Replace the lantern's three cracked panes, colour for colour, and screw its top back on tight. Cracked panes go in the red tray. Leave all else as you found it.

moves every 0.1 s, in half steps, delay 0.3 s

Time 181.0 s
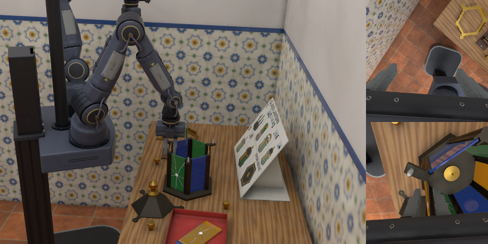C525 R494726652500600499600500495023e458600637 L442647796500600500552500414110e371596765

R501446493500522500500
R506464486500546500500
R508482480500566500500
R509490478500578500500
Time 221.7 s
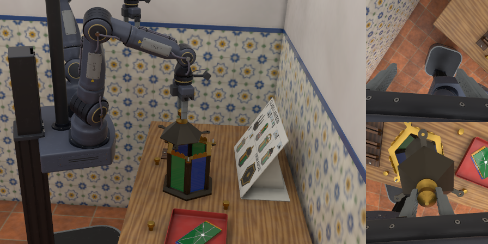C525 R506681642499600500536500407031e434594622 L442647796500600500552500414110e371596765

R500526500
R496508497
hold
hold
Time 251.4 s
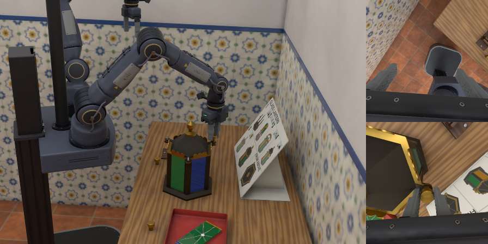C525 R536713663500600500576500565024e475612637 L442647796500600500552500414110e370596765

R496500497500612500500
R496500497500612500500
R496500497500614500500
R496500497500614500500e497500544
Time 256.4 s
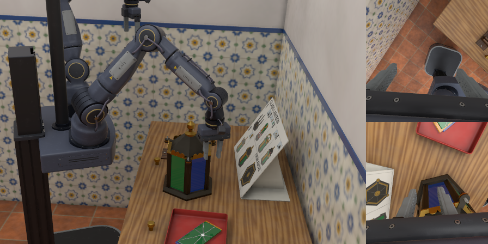C525 R532714619500600500405500467038e475611649 L442647796500600500552500414110e370596765

R413546427499466498500
R404546436500468500500
R397546444500468500503
R395544449500468500500
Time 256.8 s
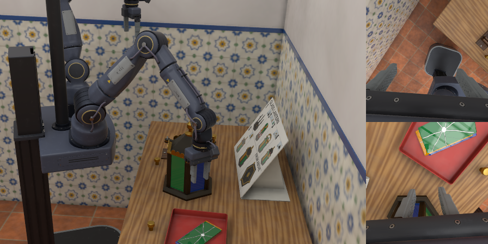C525 R520725599500600500417500444041e475612634 L442646796500600500552500414110e370596765

R393544450500468500504
R399540454500470500500
R409538460498474501500
R440542474498482501500
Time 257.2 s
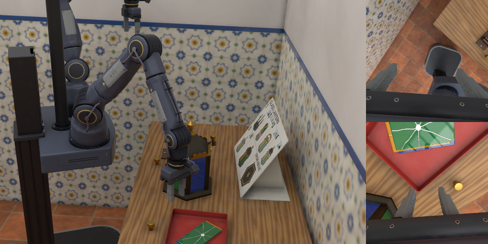C525 R499735586500600500432500426041e470612620 L442647796500600500552500414110e371596765

R472544489
R492528497
R497508499
hold
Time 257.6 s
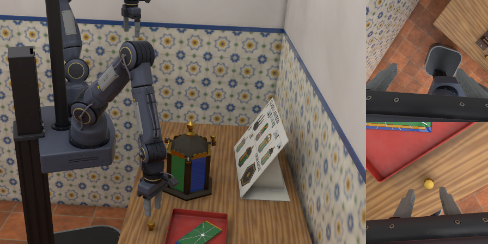C525 R481744578500600500447500415045e466614607 L442646796500600500552500414110e371596765

hold
hold
hold
hold
hold
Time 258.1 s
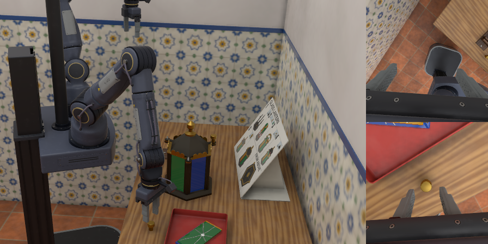C525 R481748578500600500447500415045e468617605 L442647796500600500552500414110e371596765

R501522502502498499497
R502544504
R498550501
R498540501
R498522501
hold
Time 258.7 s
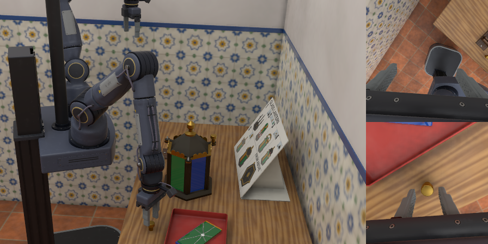C525 R481754578500600501448500414042e470621603 L442647796500600500552500414110e371596765

hold
R497498499500500500478
hold
hold
R498498501
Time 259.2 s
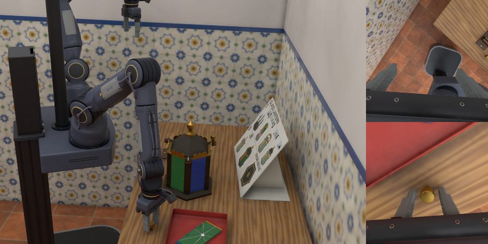C525 R481758578500600501448500414042e472625599 L442647796500600500552500414110e371596765

hold
hold
hold
hold
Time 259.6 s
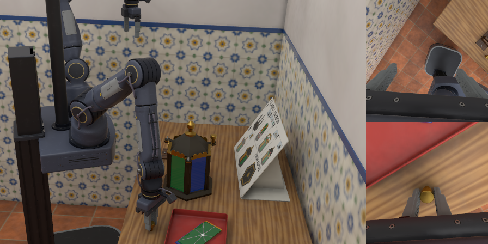C525 R481758578500600501448500414025e472625599 L442647796500600500552500414110e371596765

R498470501499498498500
R503442505499490498500
R512424521500462500500
R523422538501430502500
R529418546500412500500e463442552
R533418549500408500500e453444545
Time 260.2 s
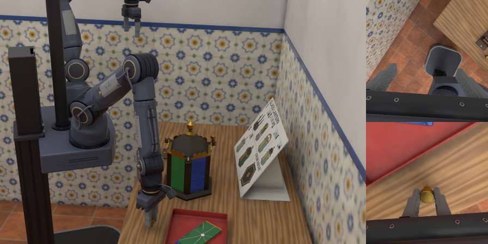C525 R481752578501600500451500413025e469620602 L442646796500600500552500414110e371596765

R531420549500408500500e445452534
R530422548500408500500
R530426548500408500500
R533430549500406500500
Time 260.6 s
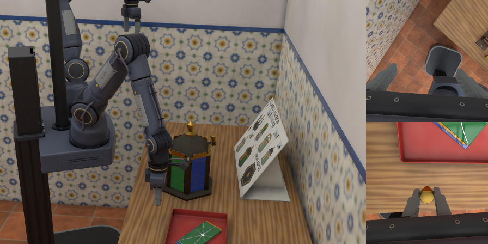C525 R487736587500600500507500400025e461608612 L442647796500600500552500414110e371596765

R533440549500406500500
R532448547500408500500
R532454547500406500500
R532462547500408500500
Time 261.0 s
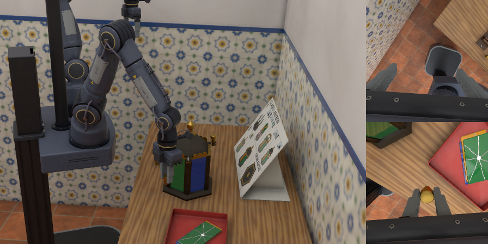C525 R494720598500600500568500427025e449600616 L442647796500600500552500414110e371596765

R531468549500406500500
R530474548500408500500
R531476549502406499500
R530480548503408501500
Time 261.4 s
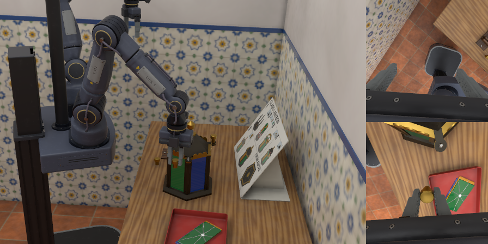C525 R501710608500600500599500487025e444598617 L442647796500600500552500414110e371596765

R531482545500410500500
R526488539500422500500
R516506528500446500500
R506526513502474499500
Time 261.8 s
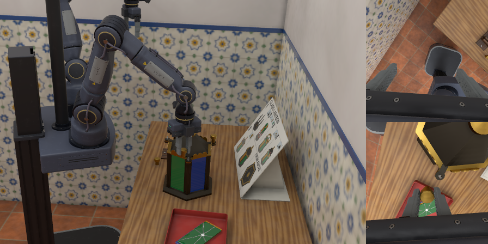C525 R508705618500600500585500552025e446599617 L442647796500600500552500414110e371596765

R501524502
hold
hold
hold
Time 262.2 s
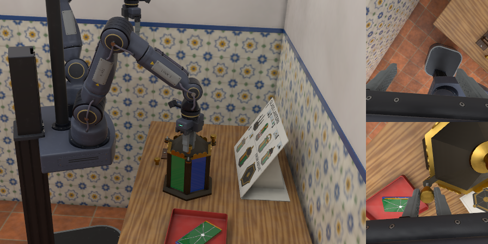C525 R512707624499600500558501581025e450600618 L442647796500600500552500414110e371596765

R498500501
R497506499
R497510499
R497510499
